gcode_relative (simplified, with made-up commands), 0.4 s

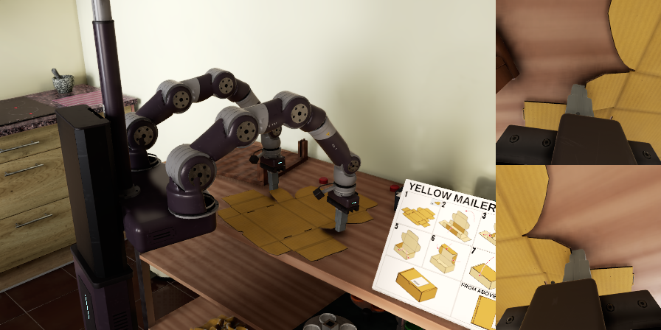R 552 -193 27, -1 8 -100, 0 -100 -8, 0. L 550 178 28, 0 -7 -100, 0 -100 7, 0. Base. Camera -476 -1386 845, 47 80 -36, 85 -52 -3

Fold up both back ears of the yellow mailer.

T1 G91 G1 X-0.5 Y28.7 Z25.5 A9.0 B-0.1 C-0.1 S0.1
T2 G91 G1 X-0.2 Y-28.6 Z25.7 A-9.0 B-0.2 C0.0 S0.0
